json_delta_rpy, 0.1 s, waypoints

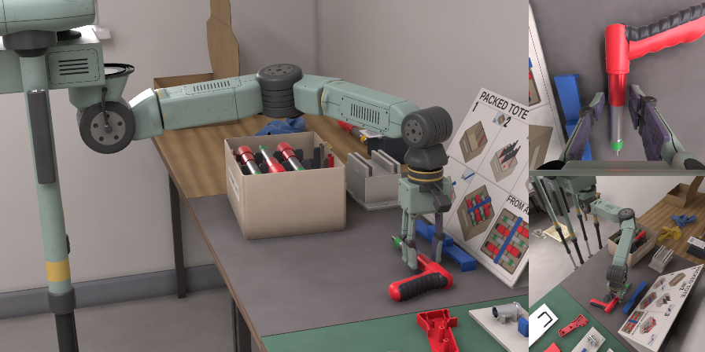R 760 -352 31, 0 0 -100, -100 1 0, 40. Base. Camera 102 -1728 695, 24 92 -32, 96 -26 -4

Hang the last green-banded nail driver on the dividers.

{"arm": {"position": {"x": 0.2, "y": 0.0, "z": -10.4}, "rotation": {"roll": 0.0, "pitch": -0.5, "yaw": -0.3}, "grip": 0.32}, "base": {"forward": -0.3, "left": 0.2, "turn_left": 0.0}}
